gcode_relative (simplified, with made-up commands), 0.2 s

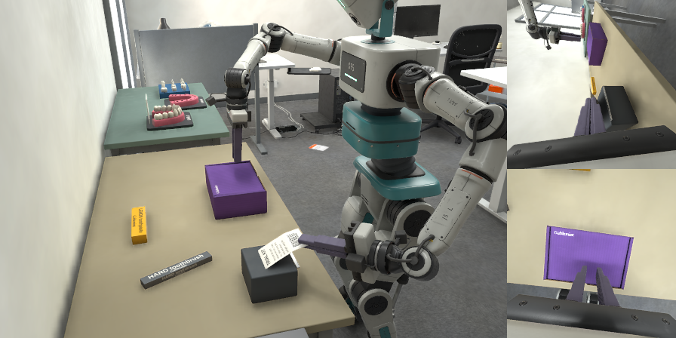R 513 -28 946, 4 0 -100, 4 -100 0, 23. L 412 460 922, 70 -69 -16, -24 -2 -97, 0. Base. Camera 640 1265 1482, -13 -90 -41, -99 15 -3

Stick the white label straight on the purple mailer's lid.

T1 G91 G1 X37.7 Y10.9 Z13.0 A0.0 B1.6 C0.5 S22.8
T2 G91 G1 X2.4 Y-15.0 Z25.3 A0.0 B0.0 C0.0 S0.0
